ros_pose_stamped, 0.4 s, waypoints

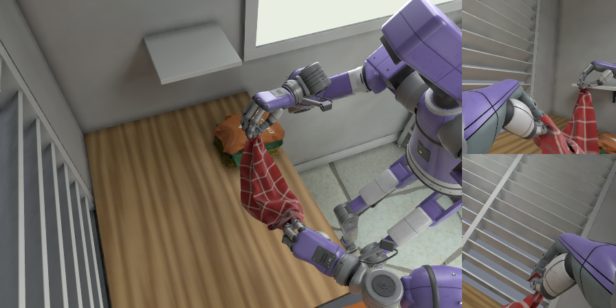R 576 -118 1167, 67 21 -71, 72 6 69, 0, tips 17 39 123, 21 52 124, 4 45 125, -12 47 121. L 566 121 1098, -3 -81 -59, -77 39 -50, 0, tips 15 -40 125, 22 -50 126, 4 -47 126, -12 -47 122. Base. Camera 835 416 1823, -22 -58 -78, -93 36 0
right_pose: {position: {x: 0.5761, y: -0.1176, z: 1.1668}, orientation: {x: 0.606, y: 0.699, z: 0.323, w: 0.201}}
right_gripper: {position: 0.0000}
right_thumb: {thumb_x: 0.0169, thumb_y: 0.0389, thumb_z: 0.1228}
right_index: {index_x: 0.0212, index_y: 0.0518, index_z: 0.1245}
right_middle: {middle_x: 0.0042, middle_y: 0.0454, middle_z: 0.1247}
right_ring: {ring_x: -0.0125, ring_y: 0.0468, ring_z: 0.1214}
left_pose: {position: {x: 0.5659, y: 0.1211, z: 1.0977}, orientation: {x: 0.376, y: -0.808, z: 0.405, w: 0.206}}
left_gripper: {position: 0.0000}
left_thumb: {thumb_x: 0.0150, thumb_y: -0.0398, thumb_z: 0.1253}
left_index: {index_x: 0.0225, index_y: -0.0501, index_z: 0.1256}
left_middle: {middle_x: 0.0044, middle_y: -0.0470, middle_z: 0.1257}
left_ring: {ring_x: -0.0124, ring_y: -0.0468, ring_z: 0.1219}
base: {forward: 0.0000, left: 0.0000, turn_left: 0.000}

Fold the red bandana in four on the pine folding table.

right_pose: {position: {x: 0.5740, y: -0.1199, z: 1.1069}, orientation: {x: 0.598, y: 0.729, z: 0.309, w: 0.122}}
right_thumb: {thumb_x: 0.0169, thumb_y: 0.0508, thumb_z: 0.1184}
right_index: {index_x: 0.0204, index_y: 0.0443, index_z: 0.1214}
right_middle: {middle_x: 0.0042, middle_y: 0.0421, middle_z: 0.1229}
right_ring: {ring_x: -0.0124, ring_y: 0.0473, ring_z: 0.1213}
left_pose: {position: {x: 0.5683, y: 0.1212, z: 1.1542}, orientation: {x: 0.373, y: -0.817, z: 0.427, w: 0.102}}
left_thumb: {thumb_x: 0.0166, thumb_y: -0.0575, thumb_z: 0.1191}
left_index: {index_x: 0.0202, index_y: -0.0390, index_z: 0.1217}
left_middle: {middle_x: 0.0044, middle_y: -0.0428, middle_z: 0.1235}
left_ring: {ring_x: -0.0125, ring_y: -0.0468, ring_z: 0.1219}
base: {forward: -0.0002, left: 0.0000, turn_left: 0.000}
